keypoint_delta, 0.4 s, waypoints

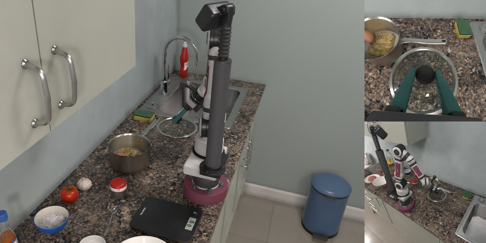R 13 786 1460, -52 81 25, 43 0 90, 40. Camera 949, 2 48 88, 100 -4 0

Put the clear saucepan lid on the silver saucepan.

R362483442503497467467498458
